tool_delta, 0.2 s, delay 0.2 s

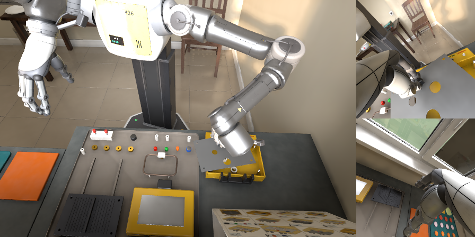R -319 393 412, 0 100 0, -30 0 -95, 104, tips 9 -10 133, 25 112 135, 7 113 135, -11 113 131. L 166 704 456, 1 100 4, 15 4 -99, 0, tips 17 -43 133, 26 -56 135, 6 -56 134, -11 -47 60. Base. Camera 836, 0 77 64, 100 0 0

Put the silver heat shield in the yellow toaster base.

R500500500500500500500 L560499528500502528500t503453469i492528484m499520487r500501500 B500500500
